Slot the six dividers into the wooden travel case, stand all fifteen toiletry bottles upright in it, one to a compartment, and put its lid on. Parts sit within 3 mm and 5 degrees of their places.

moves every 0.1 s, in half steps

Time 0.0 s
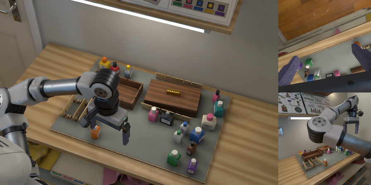C548 R483750421500600500414500551110e404732438

hold
B504499500
B514496500
B527493500
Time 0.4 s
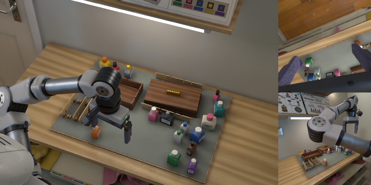C548 R486749424500600500414500551110e406732440

B539490500
B549487500
B556485501
B559485501
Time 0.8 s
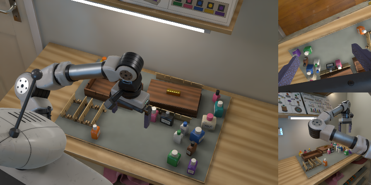C548 R502750440500600500414500551110e421732454

B559485501
B555486500
B549487500
B540489500
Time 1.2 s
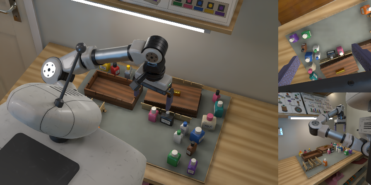C548 R517750456500600500414500551110e438732472

B528492500
B514496500
hold
hold
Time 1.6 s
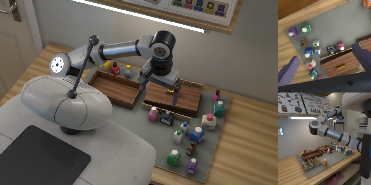C548 R523750461500600500414500550110e444732478

hold
hold
hold
hold
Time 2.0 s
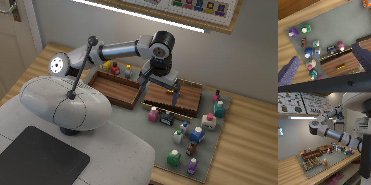C548 R523750461500600500414500551110e444732478

R506514508500488500460e489484489
R514530517500474500460e478470479
R525554531500454500460e485476484
R535574541500436500500
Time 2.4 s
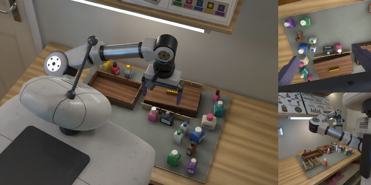C548 R527759466500600499404500526104e441728475

R539584550502428499500e512510509
R541586552502424499460e518516514
R542588551500422497460
R542588551502422499460
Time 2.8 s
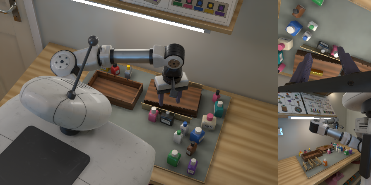C548 R535778477500600499405500470046e445730477

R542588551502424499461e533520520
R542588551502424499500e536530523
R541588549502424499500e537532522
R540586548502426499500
